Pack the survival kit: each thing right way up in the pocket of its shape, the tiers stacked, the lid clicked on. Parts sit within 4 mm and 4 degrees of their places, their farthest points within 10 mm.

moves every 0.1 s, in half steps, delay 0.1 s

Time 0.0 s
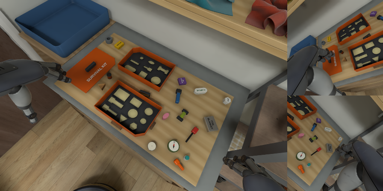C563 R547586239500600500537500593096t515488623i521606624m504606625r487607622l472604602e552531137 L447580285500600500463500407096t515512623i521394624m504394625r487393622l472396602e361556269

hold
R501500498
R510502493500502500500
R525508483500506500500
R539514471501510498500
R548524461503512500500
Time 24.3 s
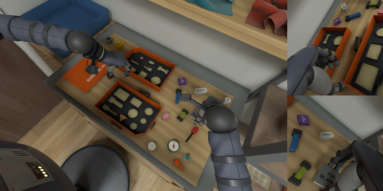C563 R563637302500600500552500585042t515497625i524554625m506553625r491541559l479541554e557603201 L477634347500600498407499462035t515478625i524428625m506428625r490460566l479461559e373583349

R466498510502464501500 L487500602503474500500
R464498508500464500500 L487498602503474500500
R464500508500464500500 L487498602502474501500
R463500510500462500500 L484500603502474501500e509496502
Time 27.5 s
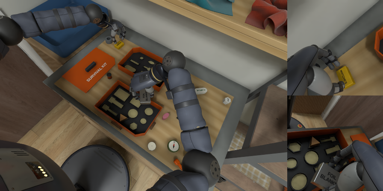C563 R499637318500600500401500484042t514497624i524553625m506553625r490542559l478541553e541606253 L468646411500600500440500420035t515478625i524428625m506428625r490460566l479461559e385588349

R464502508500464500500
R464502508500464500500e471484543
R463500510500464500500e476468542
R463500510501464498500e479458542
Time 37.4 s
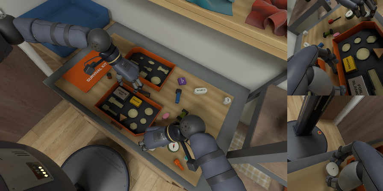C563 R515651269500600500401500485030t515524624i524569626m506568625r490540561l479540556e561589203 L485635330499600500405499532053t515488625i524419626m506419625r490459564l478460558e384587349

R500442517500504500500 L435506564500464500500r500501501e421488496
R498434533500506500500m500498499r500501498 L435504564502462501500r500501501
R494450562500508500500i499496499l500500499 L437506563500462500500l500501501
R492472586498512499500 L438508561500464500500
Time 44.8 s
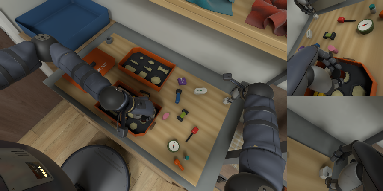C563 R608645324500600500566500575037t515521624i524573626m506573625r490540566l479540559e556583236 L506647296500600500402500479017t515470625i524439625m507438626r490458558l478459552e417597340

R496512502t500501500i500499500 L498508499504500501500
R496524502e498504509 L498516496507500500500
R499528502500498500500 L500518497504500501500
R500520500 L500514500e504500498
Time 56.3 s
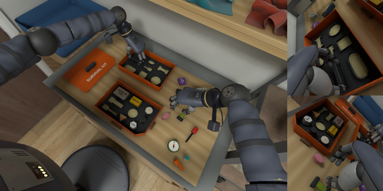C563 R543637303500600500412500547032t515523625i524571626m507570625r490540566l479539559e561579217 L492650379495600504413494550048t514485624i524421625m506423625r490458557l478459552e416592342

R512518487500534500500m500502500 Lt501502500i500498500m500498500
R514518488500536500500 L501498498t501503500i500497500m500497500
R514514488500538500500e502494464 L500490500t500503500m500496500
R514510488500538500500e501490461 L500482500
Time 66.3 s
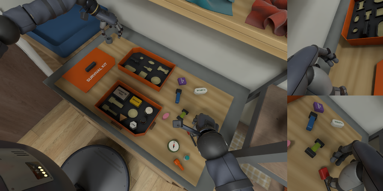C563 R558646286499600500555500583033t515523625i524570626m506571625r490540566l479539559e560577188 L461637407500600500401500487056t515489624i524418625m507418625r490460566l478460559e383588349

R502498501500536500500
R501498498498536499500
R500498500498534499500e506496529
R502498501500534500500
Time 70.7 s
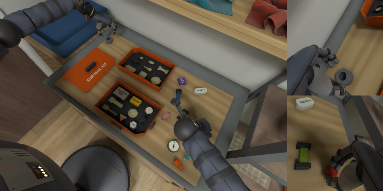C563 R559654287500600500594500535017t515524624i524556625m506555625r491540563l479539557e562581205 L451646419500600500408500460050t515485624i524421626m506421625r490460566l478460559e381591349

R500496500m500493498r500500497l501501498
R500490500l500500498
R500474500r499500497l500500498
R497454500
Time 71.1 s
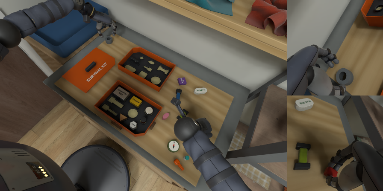C563 R559651287500600500594500535016t515524625i524556626m507555626r490540560l479540555e562580205 L452646419500600500408500460050t515485624i524421626m506421625r490460566l478460559e381591349

R486432505499496502500r500501497l500501498
R470422507499494502500
R440440518499488502500e502476524
R411466526498484503500r499501499l500501498e500482550
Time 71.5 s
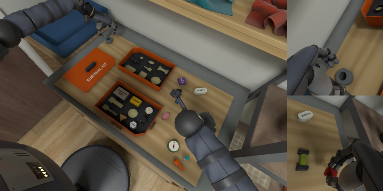C563 R552637289499600499592501540016t515524625i524556626m507555626r491541557l479541553e562575206 L451645419500600500408500460050t515485624i524421626m506421625r490460566l478460559e381591349

R401486529498482503500e499492562
R399496530498480503500e493498570 Le499500502
R397500529499480504500r500501499e490500574
R397500529498480506500e485502581
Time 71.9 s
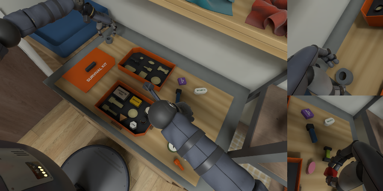C563 R529635295497600498585504553016t515524625i524556626m507555626r490542557l478541551e561574221 L451646419500600500408500460050t515485624i524421626m506421625r490460566l478460559e381591349

R399500530496480505500e479504586
R397500529498482503500e474504590
R396500530498480503500e468504591
R397500531498480503500e459502589
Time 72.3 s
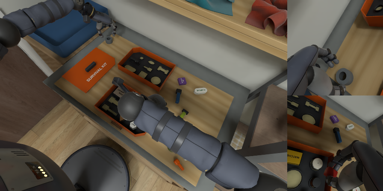C563 R506635302495600495576507565016t515524625i524556626m507555626r490542556l478541551e555575241 L451646419500600500408500460050t515485624i524421626m506421625r490460566l478460559e381590349

R399500530496482505500e454502586
R397500529496480505500e447504582
R397500529498480503500e446506577
R400502528498482503500e442506572 L500500500
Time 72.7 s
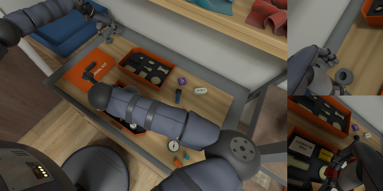C563 R483635308494599491565511575016t515524625i524556626m507555626r490542556l478541551e543575260 L451645419500600500408500460050t515485624i524421626m506421625r490460566l478460559e381590349

R405504527498482503500e437508565
R412510525498482503500e442510555
R438532517499488502500
R467550508502494501500
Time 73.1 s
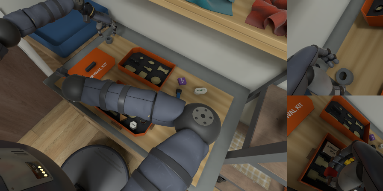C563 R465639313494599489555513582016t515524625i524556626m507555626r490542556l478541551e530578272 L451646419500600500408500460050t515485624i524421626m506421625r490460566l478460559e382590349

R488552503
R499540502
R501522498
hold
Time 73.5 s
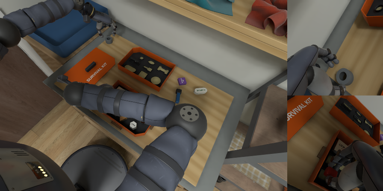C563 R463647314493599489554513583016t515524625i524556626m507555626r490542556l478541551e529584273 L452646419500600500408500460050t515485624i524421626m506421625r490460566l478460559e382590349

hold
hold
R500508500497494500500 L502514501
R498516499496490499500 L502526501
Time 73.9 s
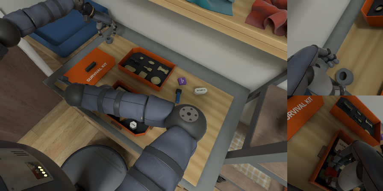C563 R463648314493599488553513584016t515524625i524556626m507555626r490542556l478541551e529584272 L451647419500600500408500460050t515485624i524421626m506421625r490460566l478460559e382591349

R498516499 L503528500
R500512500 L500522500
R500510500 L498516499
R500510500 L501510498
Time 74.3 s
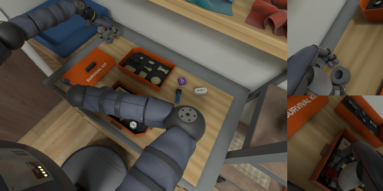C563 R463651313494599487551514585016t515524625i524556626m507555626r490542556l478541551e529586272 L451652419500600500408500460050t515485624i524421626m506421625r490460566l478460559e383593348

hold
L500502500
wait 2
R500500500t501508499i499496499m499495498r500501500 L500500500t500496500i500504500m500504500
R500502500t500503499i500499499m500498499r500501500 L500502500t500495500i500505500m500505500
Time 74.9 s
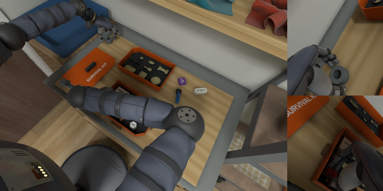C563 R463652313494599487551514585016t515524625i524555626m507555626r490542556l478541551e529586272 L452653419500600500408500460049t515485624i524421626m506422625r490460566l478460559e384594348

Rt500499500i500501500m500501500r500499500 Li500505500m500505500
R500498500t500498500i500503500m500503500r500499500 L500502500t500496500i500506500m500505500
R500490500t500497500i500504500m500504500e500484503 Lt500496500i500506500m500505500
R501480498t500496500i500505500m500504500e502484501 Li500506500m500505500
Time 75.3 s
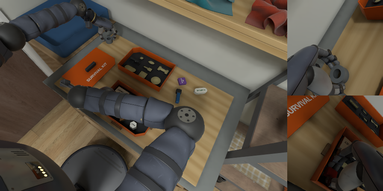C563 R463652314494599487551514585021t515521625i524557626m506557626r490542556l478541551e528585272 L452653419500600500408500460038t515480624i524428626m506428625r490460566l478460559e384594348

R501464498t500491500i500515500m500517500r500500503l500500503e506480499 Lt500501500i500501500m500502500
R502448501500498500500t500495500i500514500m500516499r500499504l500499503e506472499 Lt500496499i499502499
R510440503500492500500t500500499m500512499r500499507l501498506e513462492 L500496500t501492499i499503499m500502499r500500497l500500498
R523442502500484500500t500505500l500499504 L500490500l501500497
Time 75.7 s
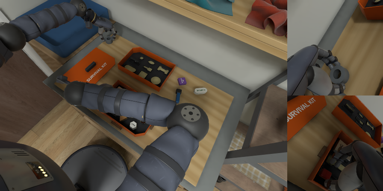C563 R463643314494599487549514586042t515515625i524571626m507572626r490541559l478541554e530579272 L452653419500600500408500460036t515481624i524429625m506430625r490460566l478460559e384594348

R539460504501476498500r500499504l500500503 L501472498t501492499i500504499m500503499r500500497
R551480508503468500500r500500502l500500502 L502452494i500505499r500500497l501499498
R556492509503464500500t500501500r500500502 L507432480502508501500t500493499r500500497l500500498
R557498507503462500500r500500502 L514424461500516500500l500500498
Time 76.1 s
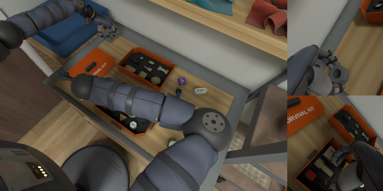C563 R473635315497599488531513594039t515519625i524573625m507574625r490540564l478540558e541574262 L452645418500600500408500461035t515479624i524430625m506430625r490460562l479460556e380590349

R557500507503462500500l500500501 L526438435500524500500r500499497l500500498e468472503
R557500507503464500500 L531460414499532502500e468480499
R556498509504464501500 L534480403497536500500
R556498509503464502500l501499501 L535492402498538499500r499499499l500499498
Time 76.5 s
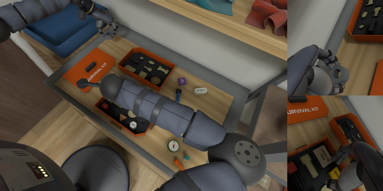C563 R485635317501599489503511599039t515520625i524573625m507574625r490540566l478540559e551574249 L458634403499600501402500480035t515480624i524430625m506430625r490459559l479460554e374586349

R557500507502464501500 L536500400498538499500
R557500507503464500500e522492454 L538500401500538500500e497506498
R557500510503464500500 L537500403500538500500e509502502
R557500510502462501500 L535500402498538499500
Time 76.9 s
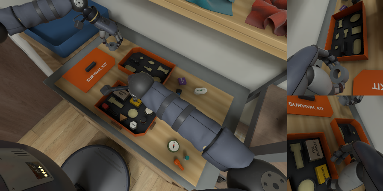C563 R498635319503600492476509597039t515520625i524573625m507574625r490540566l479539560e556573239 L466633381500600501400500510035t515480624i524430625m506430625r490459558l478459552e373587349

R557500507503462502500 L536500400497538500500
R557500507503464502500 L536500400497538500500
R557500507503464500500 L537500403500536500500
R556500509503462500500 L537500403500536500500e533502502
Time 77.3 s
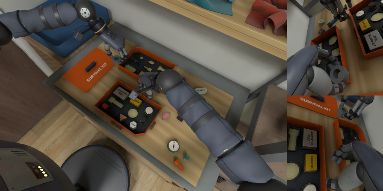C563 R511635321503600494450506586039t515520625i524573625m507574625r490540566l479539560e558575233 L474633359500600500407500538035t515480624i524430625m506430625r490459558l478459552e378589349

R557502507502462501500 L535500402498538499500e540500502
R556500509503462502500 L535498402497538500500
R556500509503462502500 L537500403499536502500
R557500507502462501500 L537500403500536500500
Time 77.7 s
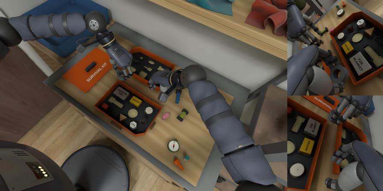C563 R523635323503600497427504569039t515520625i524573625m507574625r490540566l479539560e557580234 L482633337500600500422500563035t515480624i524430625m506430625r490459558l478459552e389590349

R557500507502462501500 L535500402500538500500
R556502509502462501500 L534502403498536499500
R557506510502464501500 L533508408498534499500e565506486
R557512510500464503500 L530516418500532500500
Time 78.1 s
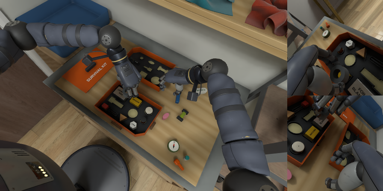C563 R536635325501600499411502545039t515520625i524573625m507574625r490540566l479539560e554583241 L490634315500600500443500582035t515480624i524430625m506430625r490459558l478459552e403592346

R553526509499466502500 L520536445500522500500
R547540507500470500500 L509556472498510499500
R528542506500480500500 L502554491
R510536503 L500542497500500500500
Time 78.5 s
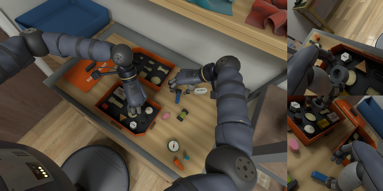C563 R547642327499600500403499523039t515520625i524573625m507574625r490540566l479539560e547587252 L494643305500600500455500589035t515480624i524430625m506430625r490459558l478459552e409598343

R503520500501498498500 L500520497
L501506498
hold
R500500500
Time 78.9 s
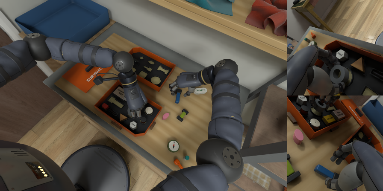C563 R547646327500600500402500521039t515520625i524573625m507574625r490540566l479539560e547588253 L494647304500600500455500589035t515480624i524430625m506430625r490459558l478459552e409599343

R500502500t500505500i500495500m500496500
R500514500t500506500m500495500 L499506502501500498500
R502526501500502500500i500495500m500495500 L500514500
R500532503t500502500i500499500m500499500 L500518500501502498500
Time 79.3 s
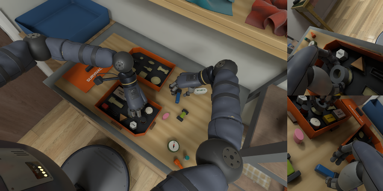C563 R547648327500600500402500521031t515524625i524569625m507570625r490540566l479539560e546590254 L494648305501600500455500589035t515480624i524430625m506430625r490459558l478459552e408600343

R499528502t500506498i499496499m500497499r500500498l500501498 L500516500
R498518499t500502500i500499500m500499500r500500499l500501500 L500512500
Rt500505499i500497499m500497499r500500498l500500499 L500508500
R500498500501500498500t500504499i500498499m500497499r500500497l500500497
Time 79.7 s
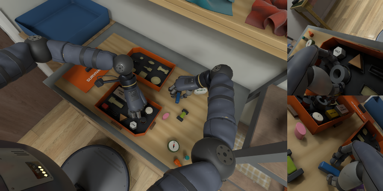C563 R547653327500600500402500522024t515528624i524566625m507568625r490540565l479540559e545592254 L494651305501600501455500589035t515479624i524430625m506430625r490459558l478459552e408602342

Rt500499500i500500501m500499500r500500501l500500501 Lt502493499r500499499
Rt500497501i500501501
R500500500r500500502l500500502
Rt500502501i500496500m500497501r500500501 L498500499t500494499i499503499m500502499
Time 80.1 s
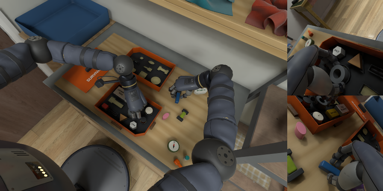C563 R547653327500600500402500522023t515528624i524566626m507566625r490540566l479539559e545592254 L494652305501600501455500589035t516480624i524430625m506430625r490458557l478459552e408602342

Rt500505500i500494500m500496500 Lt500498500i500501500m500501500
R500502500t500506500m500495500 L500502500t500501500i500499500m500499500
Rt500506500i500494500m500495500 L500500500t500502500i500498500m500498500
R500502500t500500499i500499500m500495500 L500498500t500503500i500497500m500496500
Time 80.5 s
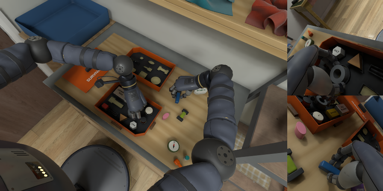C563 R547653327500600500402500522015t515532625i524561626m507562625r490540566l479539559e545592254 L494652305501600501455500589037t516481624i524428625m507429625r490458557l478459552e408602342

Rt500502499i500498499m500500499 L500490500t500503500i500496500m500496500e502488504
Rt500507498i499496499m500499499r500500499e502494501 L500482500t500502500i500496500m500496500r500500502l500500502
R501498498t501512497i499494498m499497498r500500497l500500497 L500464500m500497500r500502503l500501504
R501490498t501513496m499495498l501500497 L498448503t499500500r501503504l500501503
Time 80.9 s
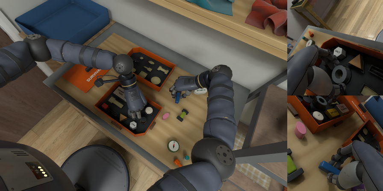C563 R548653327500600500402500522014t515532624i524561626m507561625r490540566l478539559e545591254 L494649305501600501455500590044t516483624i524424625m507425625r490458558l478459553e408599343

R498476499t501511497i499493498r500500497 L484436518502502501500r500501505l501502504
R494456501500498500500t502511497r500500497l501501498 L468438533500506500500r500500504
R481436499500492500500r500500497l501500498 L448460556499512502500r500499503l501501504
R465426497500484500500r500500497l500500498 L434484573499516502500r500500502l500500502e444486516
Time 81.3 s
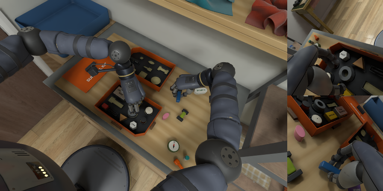C563 R547646327500600500402500520013t515533624i524560626m506561625r490540562l479540556e547587252 L489636310501600501458500591045t515484624i524423625m507423625r490460564l479461557e403594346

R446440492500476500500r500500497l500500498 L429494579500516500500r500500502e441488513
R431462489499468502500 L429496579500516500500l500500501e446490510
R427480488497464500500r500501498l500501498 L427498578499516502500
R426494490500464500500e492494514 L429500579499516502500
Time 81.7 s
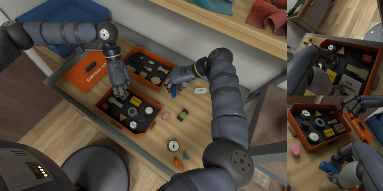C563 R534635325500600500400500500013t515533624i524560626m506561625r491540559l479540553e548583253 L473634328501600501470500595045t515484624i524423625m507423625r490460566l478461559e390591348

R423500490500466500500e490498517 L429500579499516502500
R424500489499466502500r499501499l500501499e487498518 L430498578500516503500
R427500488499464502500 L434500573502516501500
R427498488500464500500 L440504565502514501500
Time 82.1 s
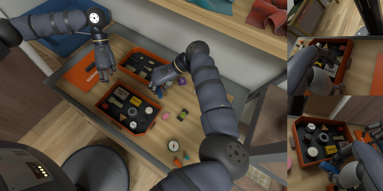C563 R517635323500600500404500473013t515533624i524560626m506561625r490541557l478541552e545582257 L457634345501600500482500598045t515484624i524423625m507423625r490460566l478461560e381590349

R426500490500464500500r500501499 L457510548500510503500
R426500490499466502500 L474516528499506502500
R426500490499466502500 L489512512
R425500487500464500500 L498504503
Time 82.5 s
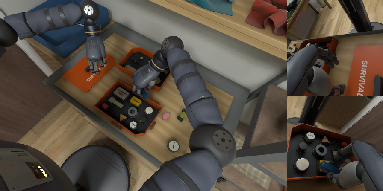C563 R501635320500600500415500448013t515533624i524560626m506561625r490542556l478542551e539583263 L449637354500600499489501599045t515484624i524423625m507423625r490460566l478461560e379591349

R425500487500464500500e467494535 L500500500502500501500
R426502490499466502500 Le503492502
R426506490499466502500
R428514489500466500500
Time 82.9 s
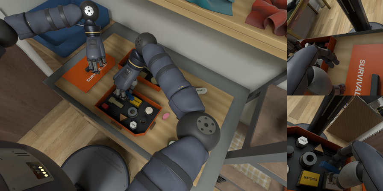C563 R484635318500600500432500427013t515533624i524560626m506561625r490542556l478542551e531583271 L449637355500600500489500599045t515484624i524423625m507423625r490460566l478461560e379589349

R447534491500476500500 L500500500
R471552496500486500500
R490552497
R498538499
